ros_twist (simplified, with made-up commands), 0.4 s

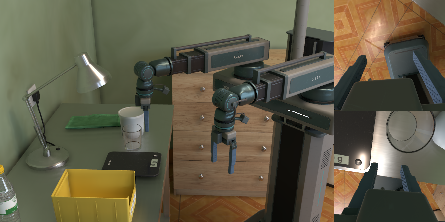R 535 -290 117, -3 -3 -100, -63 -78 4, 39. L 526 111 117, 0 0 -100, -13 -99 0, 80. Camera 1428 888 873, -59 -69 -42, -76 65 -2

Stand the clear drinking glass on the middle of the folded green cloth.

right_twist: {linear: {x: 0.041, y: -0.028, z: 0.002}, angular: {x: 0.00, y: 0.01, z: 0.61}}
right_gripper: {position: 0.039}
left_twist: {linear: {x: 0.000, y: 0.000, z: 0.000}, angular: {x: 0.00, y: 0.00, z: 0.00}}
left_gripper: {position: 0.080}
